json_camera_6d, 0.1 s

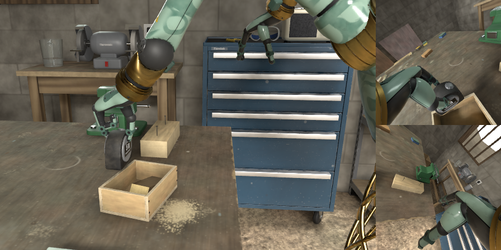R 165 -165 865, 0 95 30, -64 -23 73, 81, tips 13 -10 103, 18 89 104, 3 90 105. L -138 20 682, 4 84 54, 99 5 -15, 17, tips 12 -17 104, 12 -56 105, 5 -38 53. Camera 352, 0 -95 -30
{"right": {"position": [0.165, -0.165, 0.865], "rotation": [-0.766, 0.195, -0.612, -0.642, -0.228, 0.732], "gripper": 0.081, "thumb": [0.013, -0.010, 0.103], "index": [0.018, 0.089, 0.104], "middle": [0.003, 0.090, 0.105]}, "left": {"position": [-0.138, 0.020, 0.682], "rotation": [0.154, -0.536, 0.830, 0.987, 0.052, -0.149], "gripper": 0.017, "thumb": [0.012, -0.017, 0.104], "index": [0.012, -0.056, 0.105], "middle": [0.005, -0.038, 0.053]}}

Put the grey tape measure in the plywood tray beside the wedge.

{"right": {"position": [0.166, -0.165, 0.865], "rotation": [-0.766, 0.195, -0.612, -0.642, -0.228, 0.732], "gripper": 0.081, "thumb": [0.013, -0.010, 0.103], "index": [0.018, 0.089, 0.104], "middle": [0.003, 0.090, 0.105]}, "left": {"position": [-0.122, 0.026, 0.674], "rotation": [0.284, -0.528, 0.800, 0.956, 0.091, -0.279], "gripper": 0.002, "thumb": [0.014, -0.036, 0.099], "index": [0.015, -0.038, 0.099], "middle": [0.005, -0.038, 0.053]}}
